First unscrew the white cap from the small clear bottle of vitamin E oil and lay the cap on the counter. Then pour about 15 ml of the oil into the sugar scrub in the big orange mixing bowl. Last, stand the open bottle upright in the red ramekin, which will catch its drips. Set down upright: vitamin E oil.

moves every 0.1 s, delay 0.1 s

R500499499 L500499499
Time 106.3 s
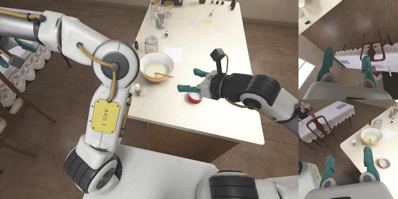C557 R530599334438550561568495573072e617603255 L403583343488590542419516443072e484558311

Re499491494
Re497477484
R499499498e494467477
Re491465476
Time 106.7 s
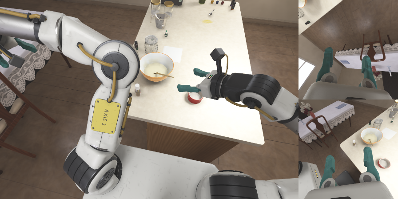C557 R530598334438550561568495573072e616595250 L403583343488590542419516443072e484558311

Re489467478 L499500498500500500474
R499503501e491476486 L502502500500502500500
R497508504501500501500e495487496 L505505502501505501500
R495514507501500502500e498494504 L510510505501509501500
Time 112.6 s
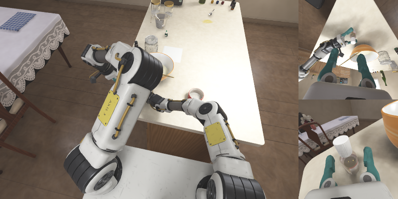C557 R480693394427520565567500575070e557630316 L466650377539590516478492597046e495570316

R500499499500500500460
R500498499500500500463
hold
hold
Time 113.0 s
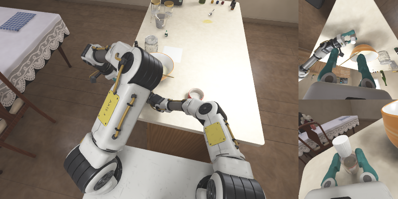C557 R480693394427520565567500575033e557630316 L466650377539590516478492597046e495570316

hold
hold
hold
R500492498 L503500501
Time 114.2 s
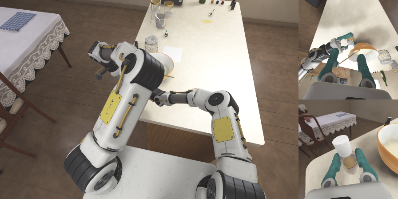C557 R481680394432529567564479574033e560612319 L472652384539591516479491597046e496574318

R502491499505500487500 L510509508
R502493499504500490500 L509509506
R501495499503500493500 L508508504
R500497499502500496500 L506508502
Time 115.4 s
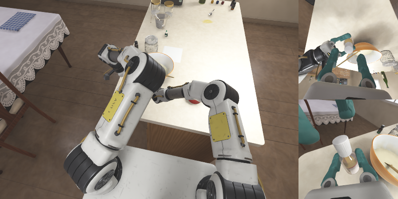C557 R482677394438536570559462571033e555603319 L477659388539591517479491597046e497578320

R501499498
hold
hold
hold
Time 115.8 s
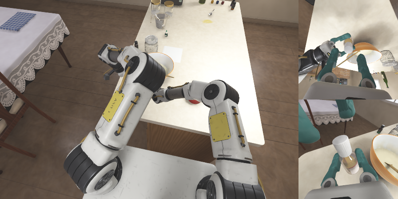C557 R482677394438536570559462571033e555603319 L477659388539591517479491597046e497578320

L503504500
L505510501
L507516502
L508518502
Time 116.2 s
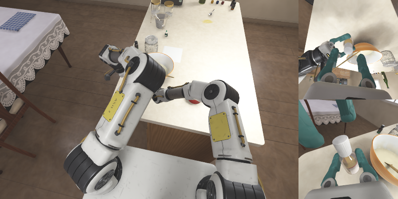C557 R482677394438536570559462571033e555603319 L478662389539591517479491597046e497580321

L508517502
L507513502
L504507500
hold
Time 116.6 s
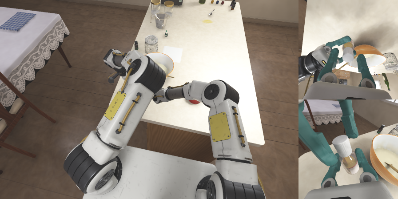C557 R482677394438536570559462571033e555603319 L481668390539591516479491597046e498583323

L501499498
L501499499500500500460
L501499499500500500460
L500499499500500500460
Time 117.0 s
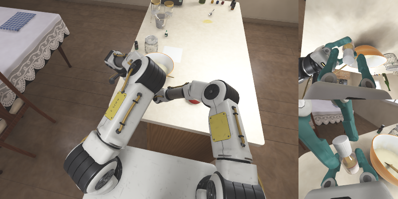C557 R482677394438536570559462571033e555603319 L481669390539591517479491597046e498583323

hold
hold
L500499498500500500470
R500499498 L500499499499497500500
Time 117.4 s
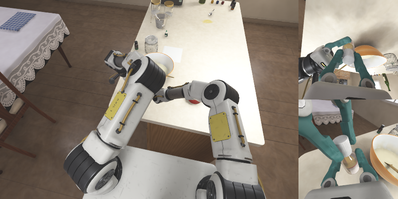C557 R482677394438536570559462571033e555603319 L481669390539591516479491597024e498583323

L501499499491480496500
L501498499483460493500
L501499499478448490500e502504500
L500498499477445490500
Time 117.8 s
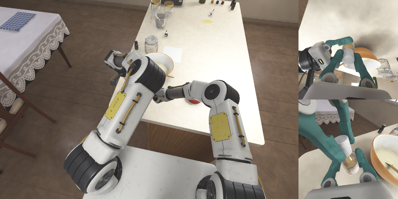C557 R482677394438537569558462572033e556603319 L481669390538591516447507585024e498584323

L500499499477445490500
L501498499477446490500
L501499498477446490500
L501498498477446490500
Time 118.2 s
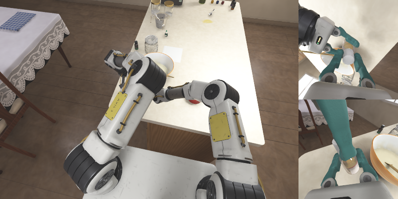C557 R482677394438536570559462571033e556603319 L481668390539591516409535520024e498584323

L501498498477446490500
L501498499477446490500
L501498499477446490500
L501498499477446490500
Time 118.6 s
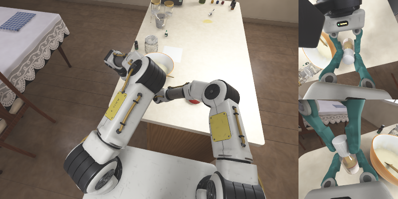C557 R482676394438536570559462571033e556603319 L481668390539591516428541443024e498584323

L502498499477446490500e503503500
L502498499477445490500
L502498499477446490500
L501499499477446490500
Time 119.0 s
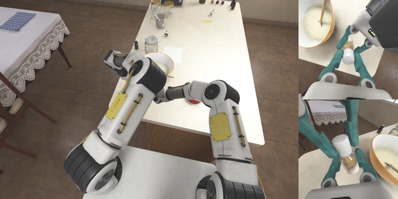C557 R482677394438536570559462571033e556604319 L481669390539591516493520402024e499584323

L501498499477446490500
L501498499479449491511
L501498499486466494500
hold
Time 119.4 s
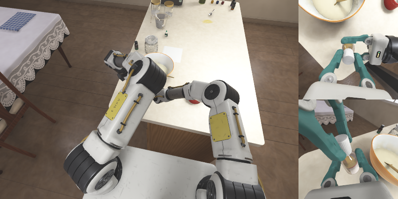C557 R482677394438536570559462571033e556604319 L481669390539591516559489420024e498584323

hold
hold
hold
L500499499502503501500
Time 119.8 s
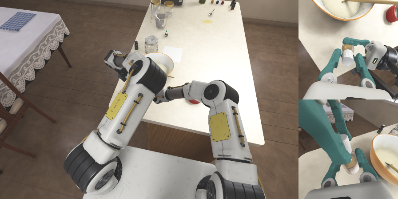C557 R482677394438536570559462571033e555604319 L481668390539591516564486424035e498584323

L500499499509520504500
L501499498517540507500e501504501
L500499498522552510500
L500499498523554510500
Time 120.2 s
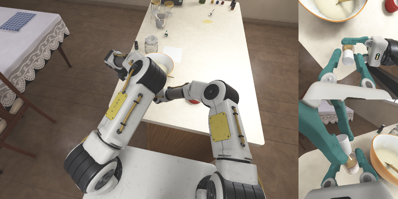C557 R482677394438536570559462571033e555603319 L481668390539591516534502406035e499584323

L500499499523554510500
L501499499523553510500
L500499499523554510500
L500499498523554510500
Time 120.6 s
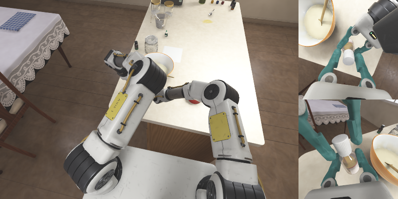C557 R482677394438536570559462571033e555603319 L481668390539591517462532413035e498584323

L500499499523554510500
L501499499524554510500e502503500
L501499499524555510500
L501499498523555510500
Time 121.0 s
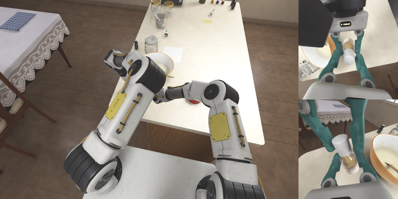C557 R482677394438536570559462571033e555603319 L481668390539591517413542475035e499584323

L500499498523554510500
L500499499523554510500
L500499499523554510500
L501499499523554510500
